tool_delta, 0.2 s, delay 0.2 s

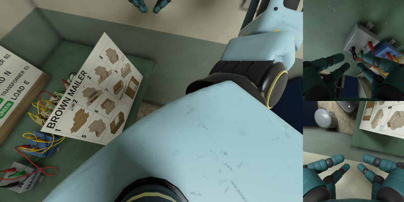R -5 266 469, 0 100 0, -100 0 4, 33, tips 19 -24 109, 19 24 109, -19 17 131, -19 -17 131. L -559 471 -137, 33 94 9, -25 0 97, 32, tips 18 24 109, 19 -24 109, -19 -16 131, -19 16 131. Base. Head -40 68. Camera 596, 0 93 38, 100 0 0

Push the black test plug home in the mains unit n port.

R500500500500500500499i500500500m500500500r500500500 L508499524500500501499t500500500i500500499m500499500r500500500 B500500500
